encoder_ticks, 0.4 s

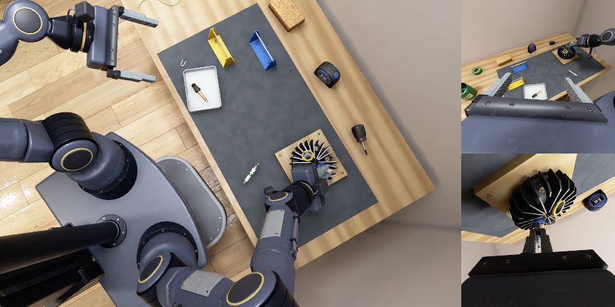R joints -6 28 -12 126 16 -26 0, 526 -228 89, 77 -1 -64, 31 88 36, 9. L joints 0 -33 -10 129 26 45 108, 336 216 319, 68 -49 -54, -63 -77 -9, 110. Torso joints 491. Base. Camera 274 -144 990, 9 12 -99, 79 -61 0
1974,2365,1914,3483,2228,1750,2052,9,2051,1672,1939,3513,2342,2562,3271,110,491,0,0,2048

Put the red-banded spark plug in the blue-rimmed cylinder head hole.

1974,2364,1914,3484,2229,1751,2051,42,2051,1672,1939,3513,2342,2563,3271,110,491,0,0,2048
